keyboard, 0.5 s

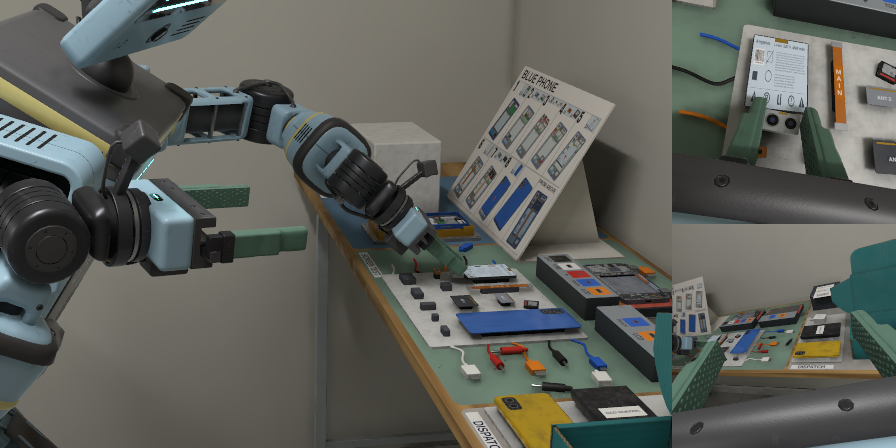R -63 287 997, 87 7 50, 49 8 -87, 110. L 195 551 1663, 75 66 7, 9 0 -100, 31. Base. Camera 585, 0 28 96, 100 -1 0

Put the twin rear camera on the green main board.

L> a9 r20 s18 i1 e34 j2 x5
